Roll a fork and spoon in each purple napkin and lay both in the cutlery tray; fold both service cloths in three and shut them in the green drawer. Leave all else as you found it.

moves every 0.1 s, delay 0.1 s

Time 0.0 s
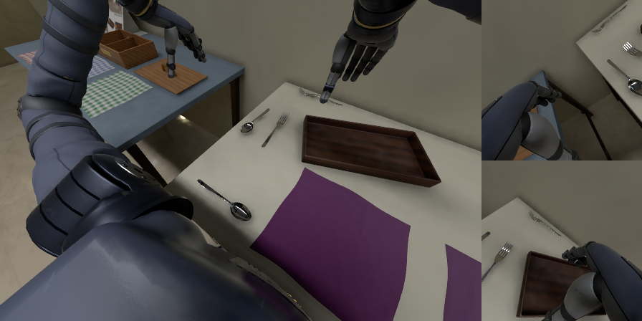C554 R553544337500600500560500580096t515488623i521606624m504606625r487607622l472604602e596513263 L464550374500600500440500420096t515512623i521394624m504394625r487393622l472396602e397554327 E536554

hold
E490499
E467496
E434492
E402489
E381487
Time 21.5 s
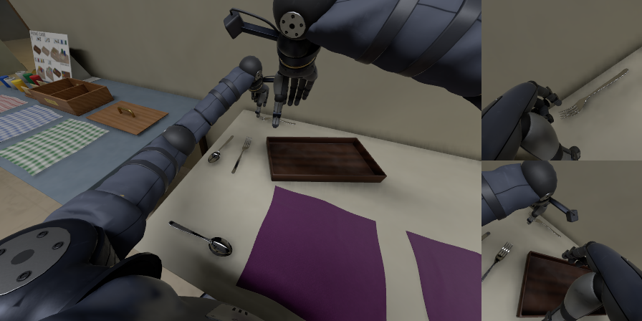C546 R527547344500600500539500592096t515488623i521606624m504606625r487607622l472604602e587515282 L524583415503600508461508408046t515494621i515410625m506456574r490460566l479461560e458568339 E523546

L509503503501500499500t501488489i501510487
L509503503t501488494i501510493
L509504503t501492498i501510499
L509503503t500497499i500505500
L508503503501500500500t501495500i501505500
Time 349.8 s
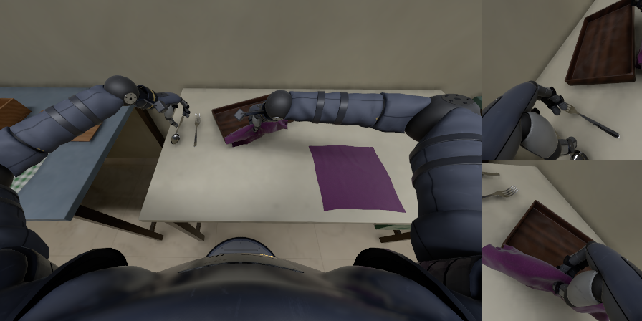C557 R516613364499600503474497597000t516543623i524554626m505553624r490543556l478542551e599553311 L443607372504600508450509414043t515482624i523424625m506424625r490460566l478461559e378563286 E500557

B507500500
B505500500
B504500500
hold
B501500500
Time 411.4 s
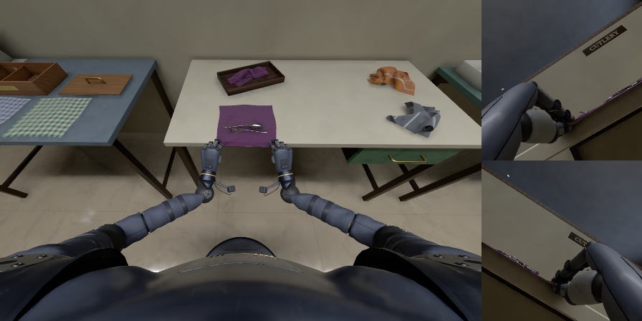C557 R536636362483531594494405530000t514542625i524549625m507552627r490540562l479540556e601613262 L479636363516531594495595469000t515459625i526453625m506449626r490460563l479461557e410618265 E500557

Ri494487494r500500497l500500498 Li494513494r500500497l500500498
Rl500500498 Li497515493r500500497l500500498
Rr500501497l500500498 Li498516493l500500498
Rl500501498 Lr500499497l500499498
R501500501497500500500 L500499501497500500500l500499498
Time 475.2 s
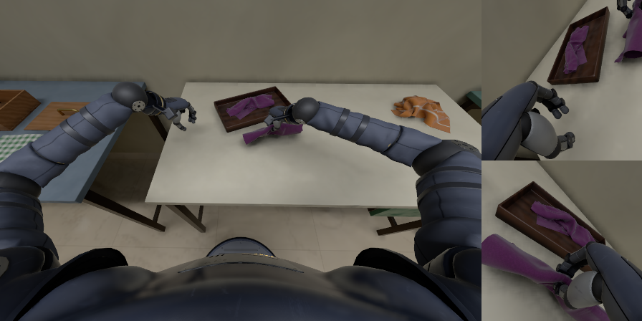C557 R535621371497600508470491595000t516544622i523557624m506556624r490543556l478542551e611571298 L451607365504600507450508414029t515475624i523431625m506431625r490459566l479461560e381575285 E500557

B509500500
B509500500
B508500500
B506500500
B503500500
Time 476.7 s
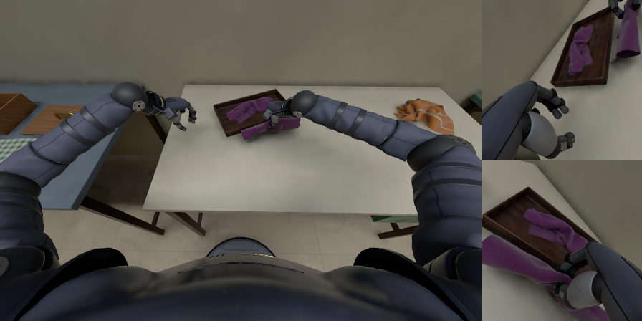C557 R533618376497600508466492594000t516544622i523557624m506556624r490543556l478542551e608569301 L452607365504600507450508414029t515475624i523431625m506431625r490459566l479461560e381575285 E500557

R497495506
hold
hold
hold
hold
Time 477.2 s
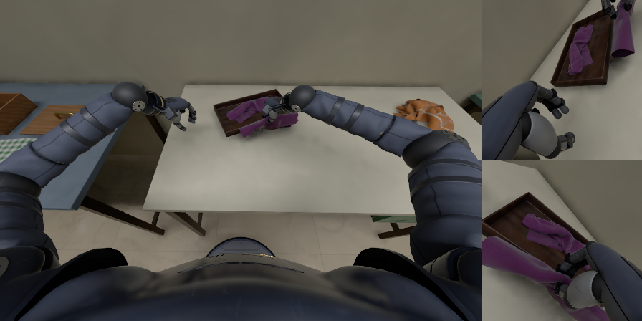C557 R532617379497600508463491593000t516544622i523557624m506556624r490543556l478542551e606569303 L451607365504600507450508414029t515475624i523431625m506431625r490459566l479461560e381575285 E500557

hold
R495500510
R491500521
R490500524
R491500523
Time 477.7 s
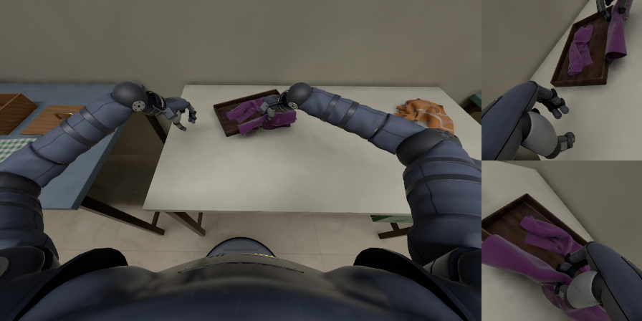C557 R529617384497600508463491593000t516544622i523557624m506556624r490543556l478542551e602569306 L451607365504600507450508414029t515475624i523431625m506431625r490459566l479461560e381575285 E500557

R492500521500500500500
R493500519
R493500517
R493501516e486495508
R494501514e487496507
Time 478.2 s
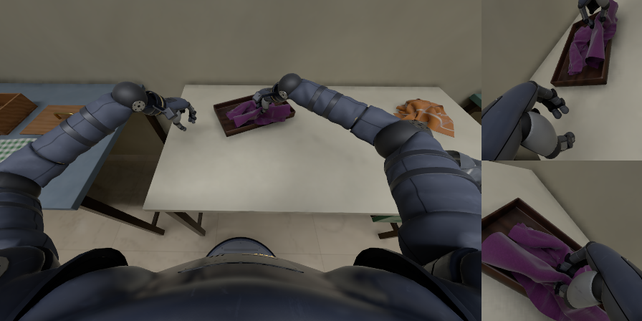C557 R525617395497600508463492593000t516544622i523557624m506556624r490543556l478542551e593569311 L451607365504600507450508414029t515475624i523431625m506431625r490459566l479461560e381575285 E500557

R495501511
R496502509
R497502508
R498503506
R497505505
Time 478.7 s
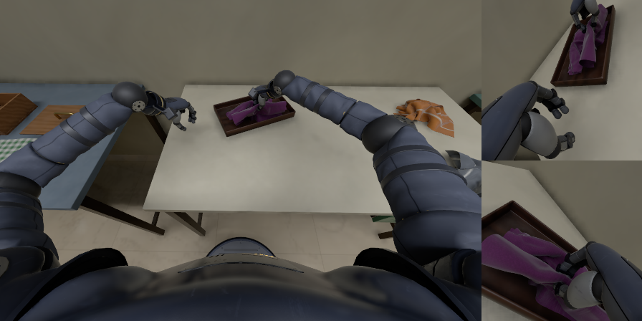C557 R523619401497600508463492593000t516544622i523557624m506556624r490543556l478542551e586568314 L451607365504600507450508414029t515475624i523431625m506431625r490459566l479461560e381575285 E500557

R498508504
R499510504499500499500
R499511503
R499511501
R500507500
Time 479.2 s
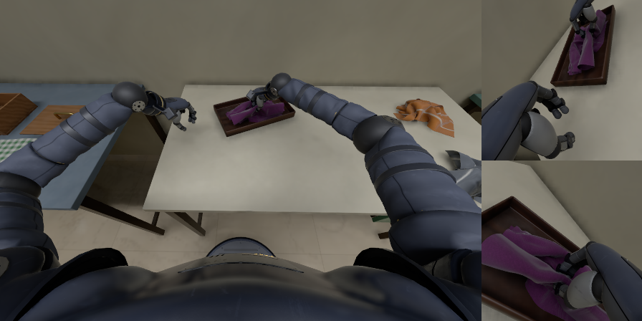C557 R521623404497600507463493593000t516544622i523557624m506556624r490543556l478542551e582570315 L451607365504600507450508414029t515475624i523431625m506431625r490459566l479461560e381575285 E500557

R500502500
hold
hold
hold
R500502499499500500500
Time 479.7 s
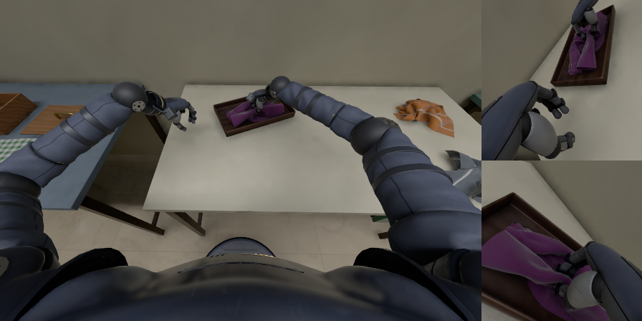C557 R522625404498600507463493593000t516544622i523557624m506556624r490543556l478542551e581571315 L451607365504600507450508414029t515475624i523431625m506431625r490459566l479461560e381575285 E500557

R501505498
R501506498499500500500
R501506498499500499500
R501506498499500499500
R501506498499500500500
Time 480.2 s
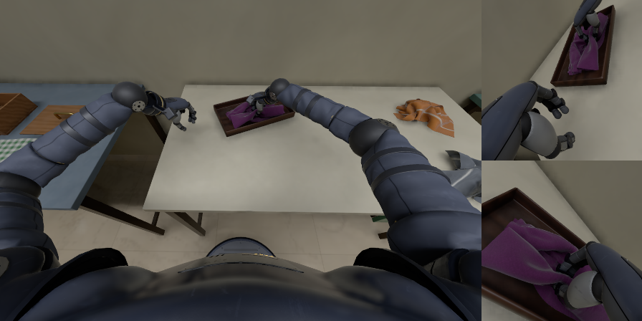C557 R522628403498600505463495593000t516544622i523557624m506556624r490543556l478542551e581572315 L451607365504600507450508414029t515475624i523431625m506431625r490459566l479461560e381575285 E500557

R501506498499500500500
R501506498499500499500
R500504498
R500503499499500500500
hold
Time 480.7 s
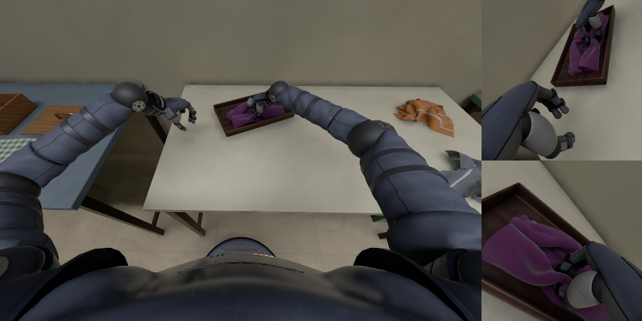C557 R522630402499600504463496593000t516544622i523557624m506556623r490543556l478542551e581573315 L452607365504600507450509414029t515475624i523431625m506431625r490459566l479461560e381575285 E500557

hold
hold
hold
R501502500499500499500t500505498i499496499m500499500r500499502l500499501
Rt499493501i500504500m500506501r500498506l501498505
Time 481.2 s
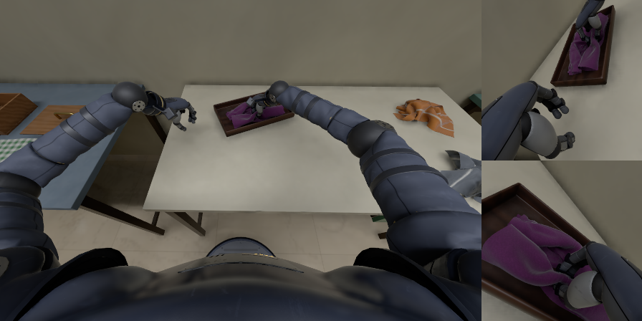C557 R522630402499600503463497593000t516544622i523557624m506555623r490543556l478542551e580573315 L451607365504600507450509414029t515475624i523431625m506431625r490459566l479461560e381575285 E500557

R501503500498500500500t499484502i501509501m500511502
R501502500t499483502i501511501m500512502r500499507
R501502500499500499500i501510501m500511502r500499505l500500502
R500502500499500499500i500504500r500499503
R500499500t500497500i500502500m500503500l500500502
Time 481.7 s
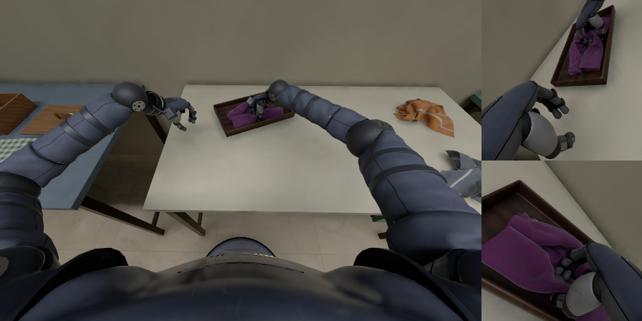C557 R522631402500600501463499593027t515526624i524569625m506569625r490540565l478540557e579573315 L451607365504600507450508414029t515475624i523431625m506431625r490459566l479461560e381575285 E500557

R500494500499500500500t500497500i500501500
R500490500
R500485500i500501500l500500501
R501480500
R501478500l500499501e505488502
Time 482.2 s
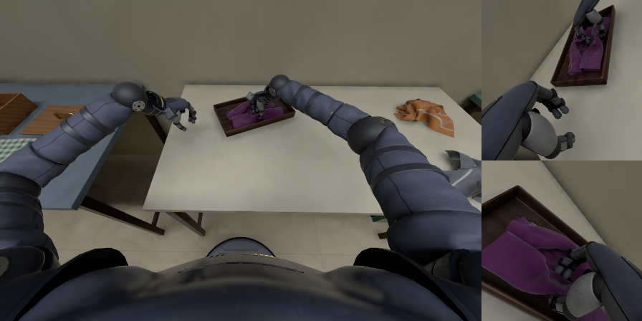C557 R522626402500600500463500593032t515523624i524570625m506570625r490540566l478540558e580571316 L451607365504600507450508414029t515475624i523431625m506431625r490459566l479461560e381575285 E500557

R501479500t500495500i500505500m500505500e504486503
R503481500t500491500i500509500m500509500l501499501e505490501
R505484499501500500500
R510487498
R516488497501500501500
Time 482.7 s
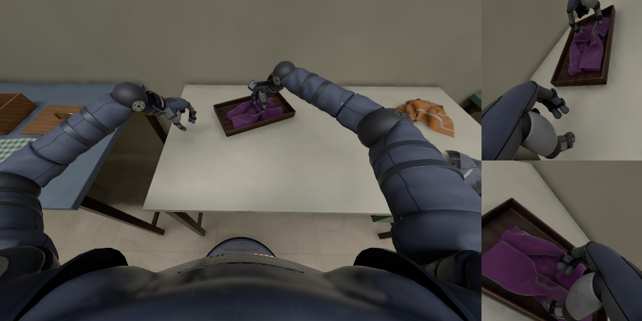C557 R524615402500600501463499593048t515515624i524579625m506579625r490540566l479539560e583565316 L452607365504600507450508414029t515475624i523431625m506431625r490459566l479461560e381575285 E500557

R521489496502500501500
R527490495502500501500
R533491493
R537491492501500501500
R541492491502500501500e532494483
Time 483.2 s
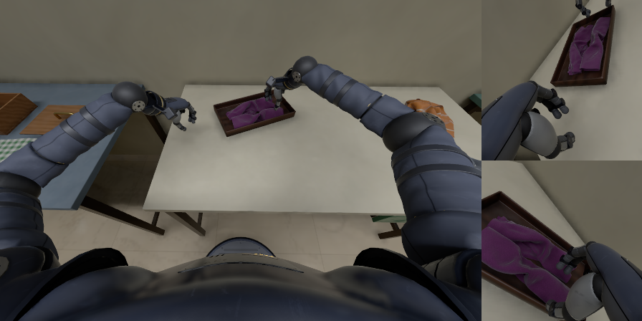C557 R539610399499600504463496593050t515514624i524579625m506579625r490540566l479539560e595564311 L452607365504600507450508414029t515475624i523431625m506431625r490459566l479461560e381575285 E500557

R545493491
R548494490501500501500
R549496489501500501500
R549497490501500501500
R546497491501500500500
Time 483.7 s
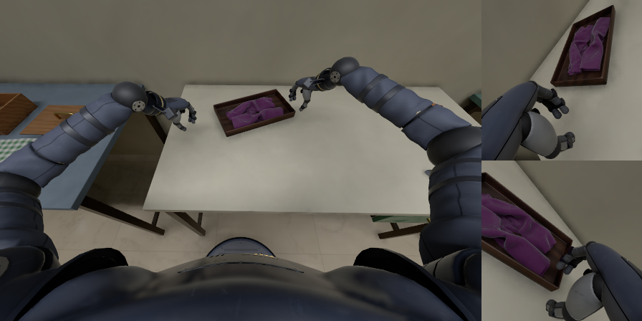C557 R565606394497600507463492593050t515514624i524579625m506579625r490540566l479539560e613562299 L451607365504600507450508414029t515475624i523431625m506431625r490459566l479461560e381575285 E500557

R528499494
R508499498
R499500500500500500500
R499500501
B501500500
